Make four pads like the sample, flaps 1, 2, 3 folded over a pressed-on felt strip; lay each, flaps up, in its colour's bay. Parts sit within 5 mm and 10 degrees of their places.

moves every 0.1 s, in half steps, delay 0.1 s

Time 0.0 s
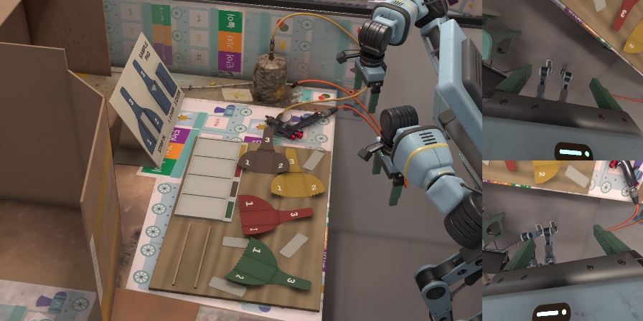C541 R597797664500600500479500598110e646752721 L600804575499600499479500598110e630762506

hold
R500496500 L500496500
R500486500e508480496 L502486501e491510501
R502472501e512462496 L502472501e487510502
R500460500499500502500e513452494 L500462500e488496504
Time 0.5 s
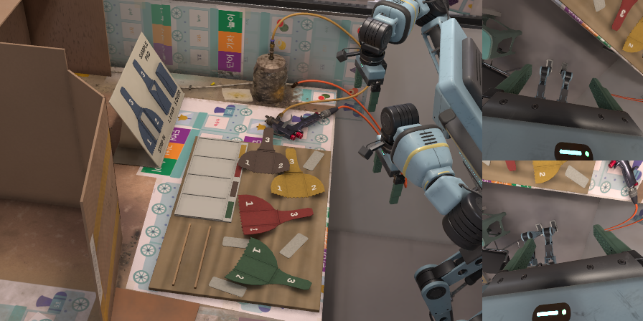C541 R598794664500600500479500598110e647750721 L601802576499600500479500598110e630763506

R500452500e513448494 L500452500499500502500e493486506
R502450501e512446491 L500450500e495480507
R502452501e509448493 L500452500e498474506
R500456500e508450495 L500456500e501470504
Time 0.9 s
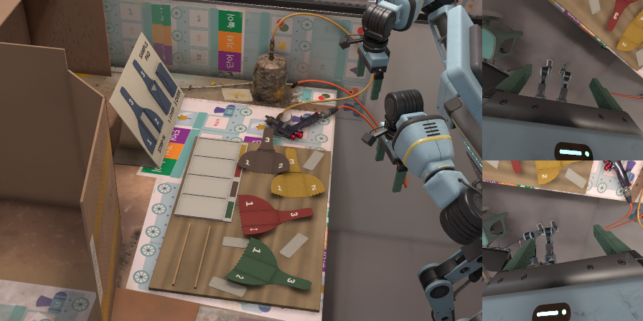C541 R598782664499600500479500598110e650736719 L601790576498600499479500598110e628758508

R500458500e508450495 L500458500e502470505
R500458500499500502500e508452495 L502456501e502468505
R500460500e508454496 L502460501e505468504
R502460501e508452496 L502460501e505468504
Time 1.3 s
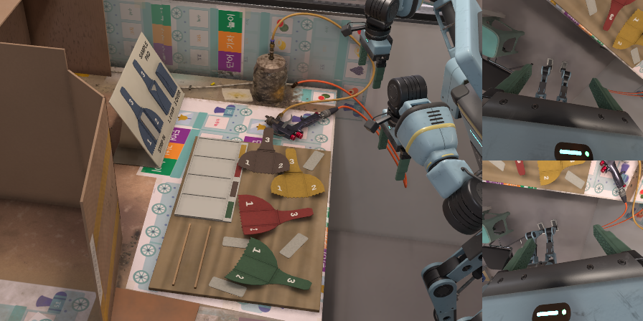C541 R598773664498600500479500598110e652726718 L601780576498600499479500598110e629751509

R502460501e506450496 L500460500e507466505
R500456500e508446495 L500456500499500502500e509462505
R500456500e507446492 L500458500e509462505
R500460500e507448492 L500460500e511464506
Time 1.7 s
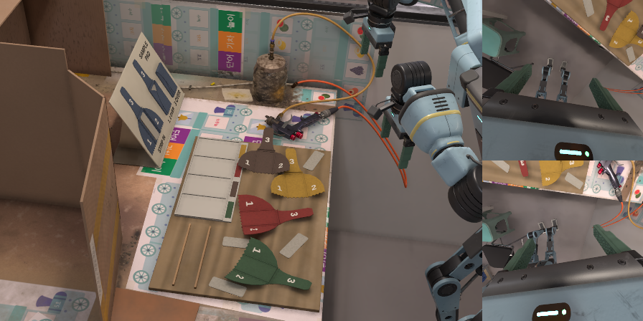C541 R598763664498600500479500598110e654714717 L601771576497600499479501598110e630743510

R500464500e507448494 L500464500e511466506
R498466499e507446492 L500468500501500498500e513468505
R496474499e503448491 L498476499e515472505
R496490501501500498500e498464493 L496490499501500498500e511486506
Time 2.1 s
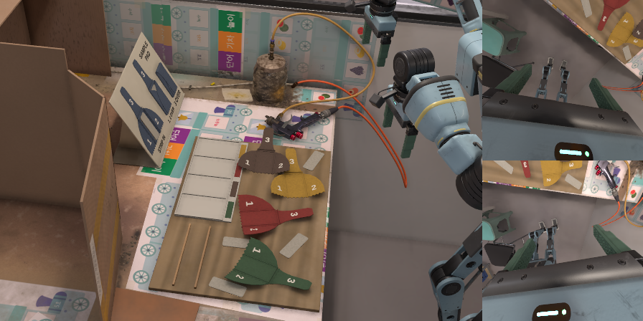C541 R598756664498600500479500598110e655706716 L601764576498600499479500598110e632738511

R496502501501500498500e493484495 L496502501501500498500e503502503
Re494500498
R500498500500500500500 L500500500
hold
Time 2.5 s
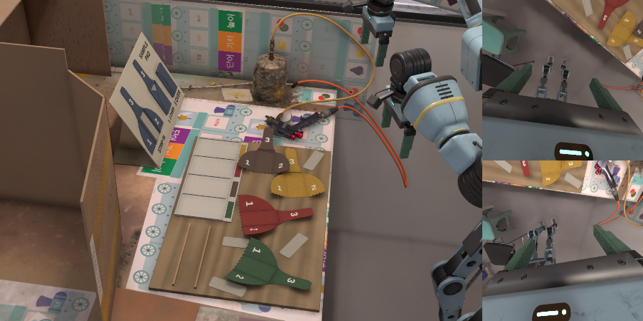C541 R597757664500600500479500598110e654701714 L600765576500600500479500598110e633737512

hold
B501500500
B507502499
B517504498
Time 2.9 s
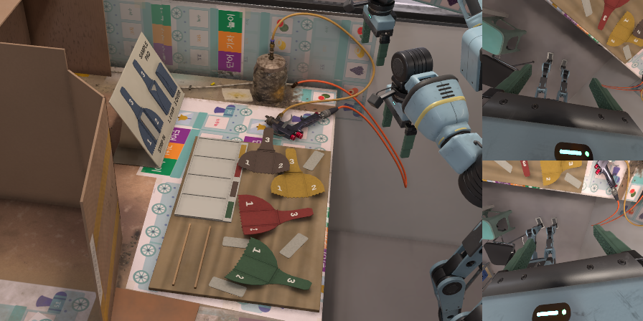C541 R597756664500600500479500598110e654701714 L600764575499600499479500598110e632737511

B528506497
B539509497
B549511496
B555512495
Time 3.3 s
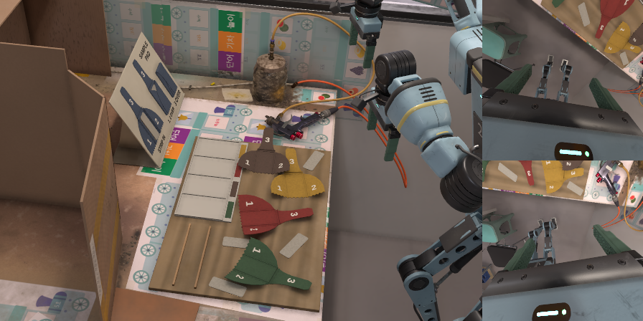C541 R583756658500600500480500598110e640701708 L585764570499600499480500598110e617737505

B560513494
B563514494
B563514494
R498500499 B562514494
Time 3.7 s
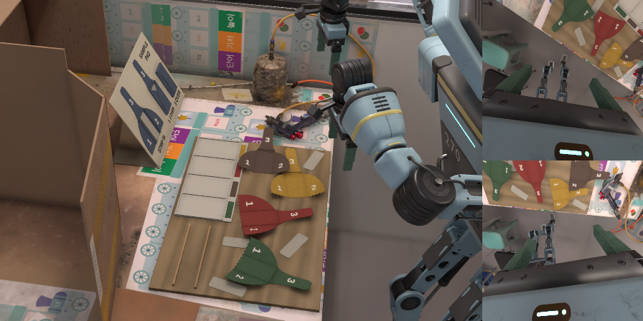C541 R558756648500600500482500598110e617701698 L558764560499600500482500598110e590737496

B558513494
B552511495
B545510496
B536508496
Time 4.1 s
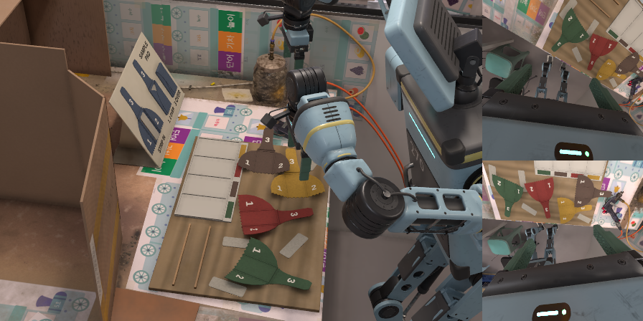C541 R536757641500600500483500599110e596701689 L535764553499600500483500599110e566737488

B526506497
B515503499
hold
hold
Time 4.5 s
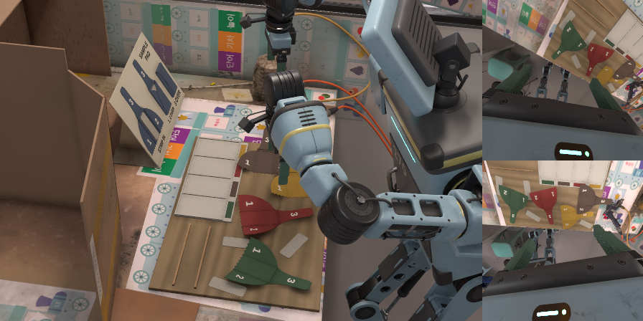C541 R529757638500600500484500599110e590701686 L528764550500600500484500599110e558737485

hold
hold
hold
hold
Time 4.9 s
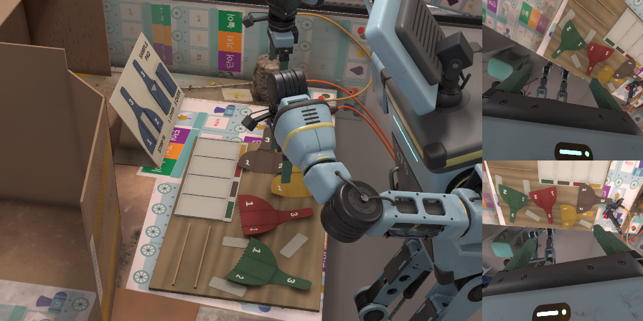C541 R530756639500600500484500599110e590701687 L529764551499600500484500599110e559737485

hold
hold
L503484492e507480494
L502466482e516458487
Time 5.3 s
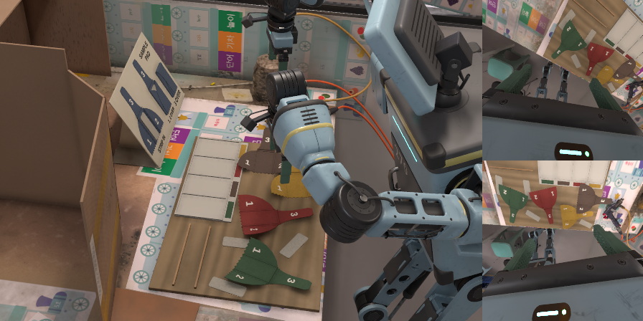C541 R530756639500600500484500599110e590701687 L529763550499600499484500599110e559735485

L501446473e526440482
L503432467e534428483
L507424462e544422480
L506422462e549420484
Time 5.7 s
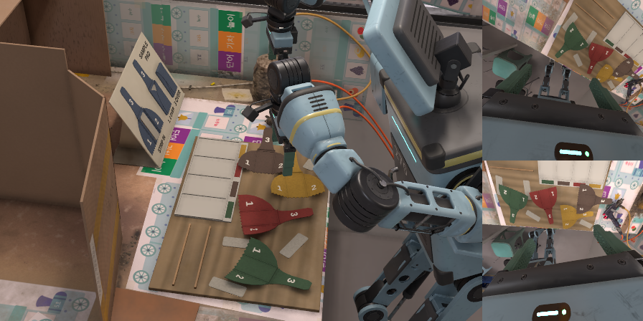C541 R530756639500600500484500599110e590701687 L530749543499600500484500599110e566720481

Re501496498 L504430465e545430493
L502440471e541442498
L502460477e532458501
L503468486e525468503
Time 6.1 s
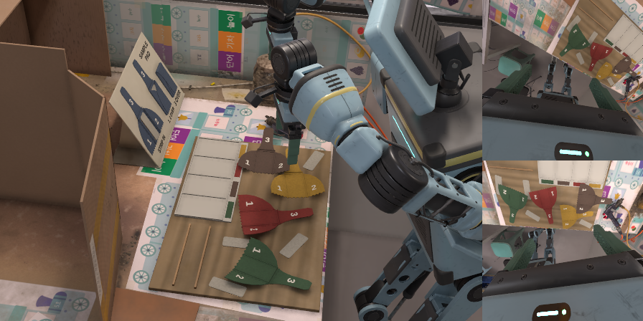C541 R530757639500600500484500599110e590701686 L531736537500600500484500599110e575708480

L503480492e516478504
Le504494501
hold
hold
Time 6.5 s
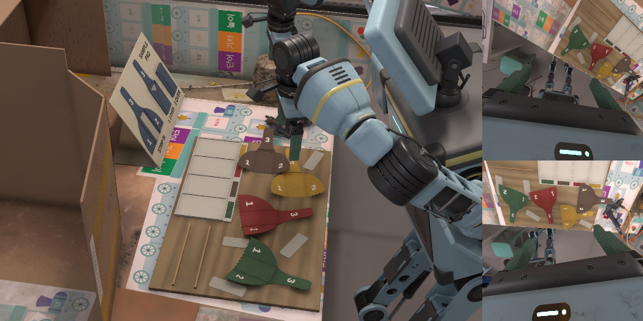C541 R530756639500600500484500599110e590701686 L531734536500600500484500599110e577705480

hold
R501502503
R501502509500502500500
R499506519500504500500
R500508530497506501500
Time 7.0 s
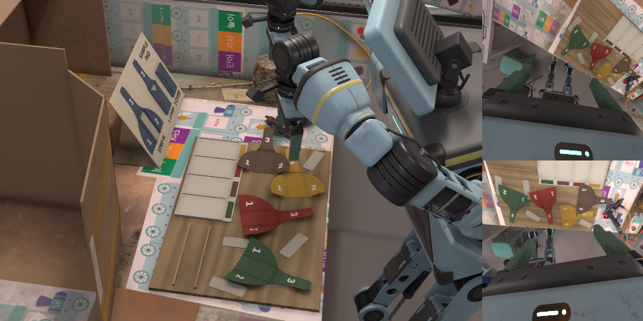C541 R530757640500600500485500599110e591702688 L531734536499600500484500599110e577705480

R501512539497508501500
R502518546497510501500
R505524551497512501500e523526530
R507530556496512499500e526532533
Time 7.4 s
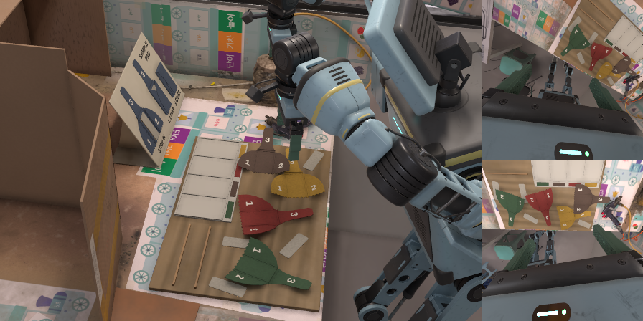C541 R530759647499600498490502600110e593706693 L531734536499600500484500599110e577705480

R509536557496512499500e525542537
R511546557494512498500e524550541
R512554554492512497500
R513562545493510495500
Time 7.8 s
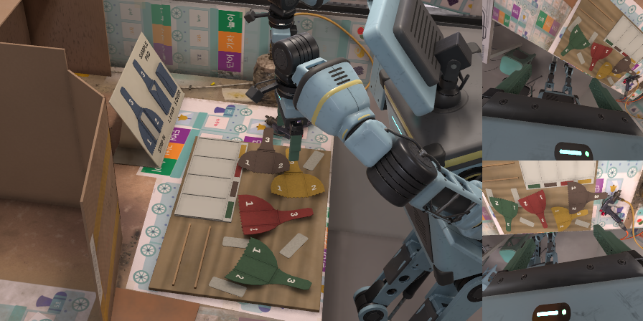C541 R532769661500600494501506600110e600718703 L531734536499600500484500599110e577705480

R515572535493508495500
R514578524491504495500e509580533
R516584510490500492500e502586529
R514590497490498492500e494588521
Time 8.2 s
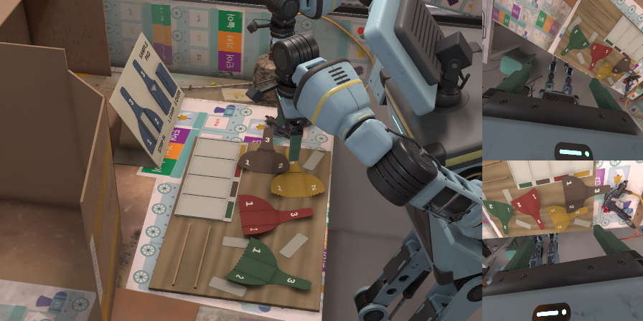C541 R535785667504599487505513599110e602735710 L531734536499600500484500599110e577705480

R511590481492494493500e487592517
R509586463491490495500e478588507
R507584447491486495500
R505582434493482495500e457588491
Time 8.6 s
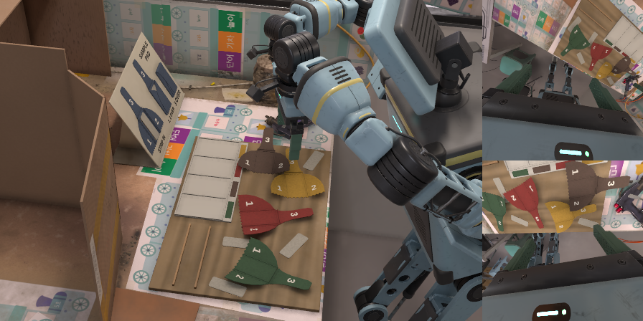C541 R537802663509598481502519598110e600750713 L531733536499600500484500599110e577705480

R504574425495478496500e452582485
R503564416494474498500e445574476
R505556410496470501500e443566470
R506548408499470502500e437556464
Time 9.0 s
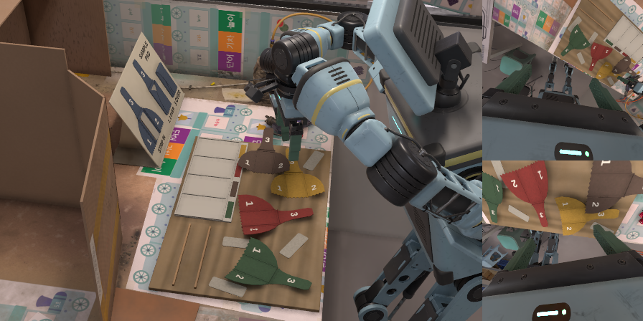C541 R538819646515597479486523596110e589768709 L531734536499600500484500599110e577705480

R508540409501468504500e436546460
R507530411502468507500e435536455
R510526414504468508500e437528451
R512522421505468510500e438520449
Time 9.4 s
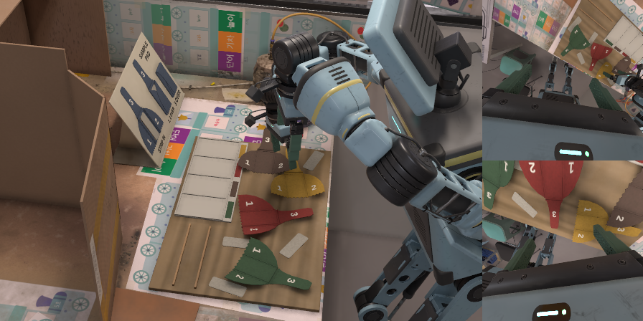C541 R540828624516597484460521589110e571780697 L531734536499600500484500599110e577705480

R510514427505468510500e441510451
R511514436505470510500e446506450
R510508444507472511500e453502455
R512508451507476511500e456496456
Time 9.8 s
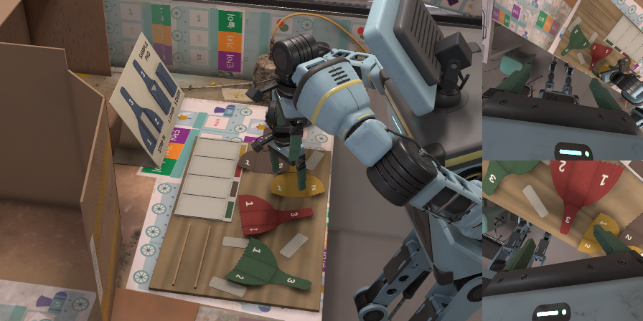C541 R542831610512599491440514579110e562782689 L531734536499600500484500599110e577705480

R509506458505478510500e461492460
R508504467505480510500e470492466
R508502473505484508500e475492470
R505500481504486508500e479492475
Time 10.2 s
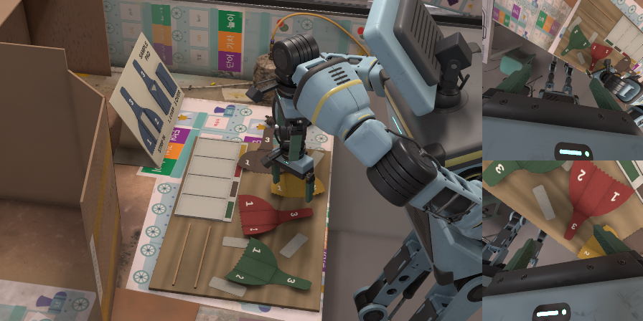C541 R544833600504600498426504567110e552780678 L531734536499600500484500599110e577705480

R503504486502490505500e485496482
R502502490503494503500e490496488
R500498494501496503500
hold
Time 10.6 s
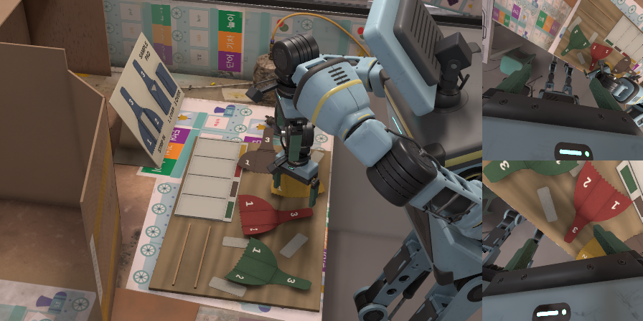C541 R545833597500600500421500562110e549779675 L531734536499600500484500599110e577705480

hold
hold
R505506485
R512516468500500500481
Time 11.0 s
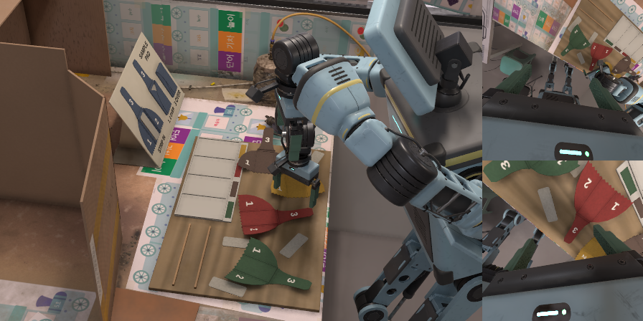C541 R545833597500600500421500561110e549780674 L531734536500600500484500599110e577705480

R514534461
R514550462500500500462
R512562473
R506564483500502500460
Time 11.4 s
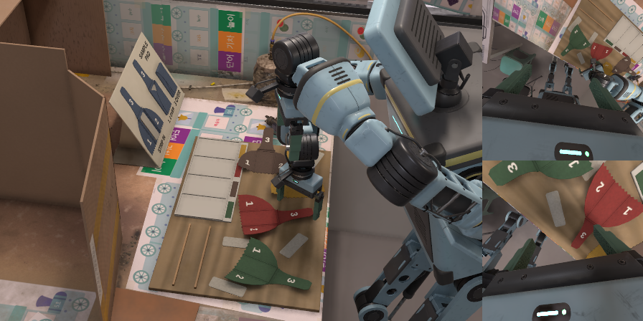C541 R548842589500600500421500561106e547787666 L531734536500600500484500599110e577705480

R503554492500502500465
R501538496500500500500
R501518498
hold
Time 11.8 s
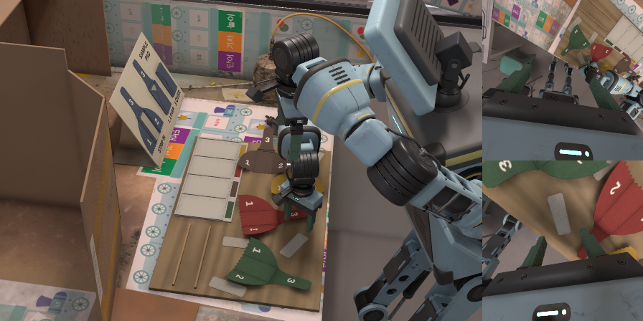C541 R548851587500600500422500562064e548791665 L531734536499600500484500599110e577705480

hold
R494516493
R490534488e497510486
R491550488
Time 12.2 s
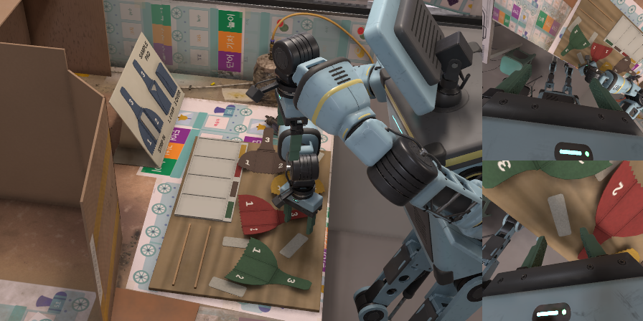C541 R548855586500600500422500562064e548793663 L531734536499600500484500599110e577705480

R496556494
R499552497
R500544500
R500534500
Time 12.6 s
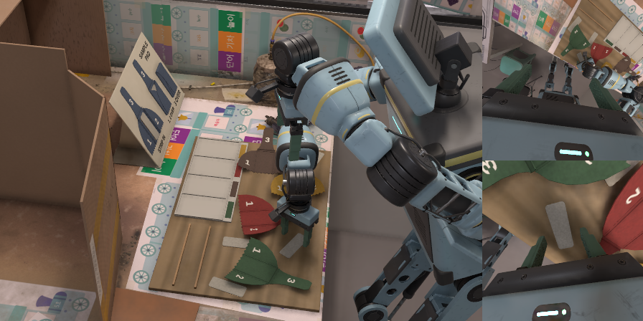C541 R547865585500600500422500562064e550796662 L531734536499600500484500599110e577705480

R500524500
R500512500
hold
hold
